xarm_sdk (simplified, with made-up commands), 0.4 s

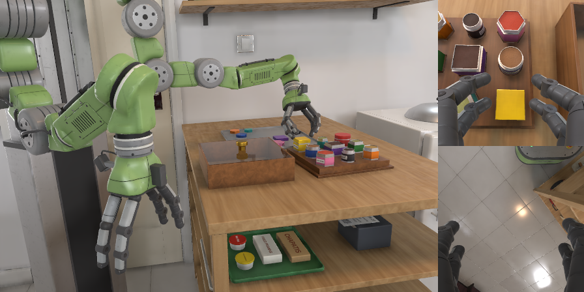R 451 -266 927, 0 0 -100, -1 100 0, 126, tips 18 -74 147, 18 74 147, -18 74 147, -18 -74 147. L 494 483 943, 39 -42 -82, -74 -67 0, 51, tips 18 33 147, 18 -34 147, -18 -34 147, -18 34 147. Base. Camera 830 -648 1226, -49 83 -27, 87 50 -4
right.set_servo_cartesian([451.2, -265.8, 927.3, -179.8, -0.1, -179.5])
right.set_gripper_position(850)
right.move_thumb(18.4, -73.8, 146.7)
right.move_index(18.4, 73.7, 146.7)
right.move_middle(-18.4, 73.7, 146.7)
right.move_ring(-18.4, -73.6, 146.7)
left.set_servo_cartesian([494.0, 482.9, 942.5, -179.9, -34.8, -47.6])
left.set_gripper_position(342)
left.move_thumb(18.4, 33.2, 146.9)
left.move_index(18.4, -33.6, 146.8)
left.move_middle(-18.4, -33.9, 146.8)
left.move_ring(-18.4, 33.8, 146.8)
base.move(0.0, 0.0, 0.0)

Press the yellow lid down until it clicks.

right.set_servo_cartesian([451.4, -265.9, 927.2, -179.8, 0.0, -179.5])
left.set_servo_cartesian([494.4, 482.9, 948.5, -180.0, -34.9, -47.6])
left.set_gripper_position(105)
left.move_thumb(18.4, 14.9, 143.8)
left.move_index(18.4, -10.7, 142.8)
left.move_middle(-18.4, -11.0, 142.7)
left.move_ring(-18.4, 11.1, 142.7)
